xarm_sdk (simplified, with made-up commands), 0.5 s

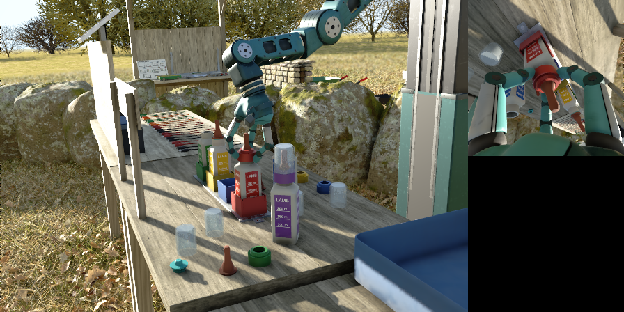R 598 88 963, 11 -23 -97, 48 -84 26, 42, tips 0 -29 151, 25 15 151, -25 14 151. Base. Camera 1011 1094 1250, -34 -90 -26, -93 36 -5
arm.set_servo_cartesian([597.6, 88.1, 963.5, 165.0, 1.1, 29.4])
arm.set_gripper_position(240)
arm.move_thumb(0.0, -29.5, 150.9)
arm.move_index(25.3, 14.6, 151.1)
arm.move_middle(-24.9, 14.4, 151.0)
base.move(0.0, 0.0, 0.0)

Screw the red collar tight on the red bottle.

arm.set_servo_cartesian([598.9, 88.6, 964.1, 164.6, 0.3, -37.6])
arm.set_gripper_position(155)
arm.move_thumb(0.0, -5.1, 139.9)
arm.move_index(-4.7, -3.4, 133.1)
arm.move_middle(5.1, -2.5, 133.3)
base.move(0.2, 0.0, 0.0)
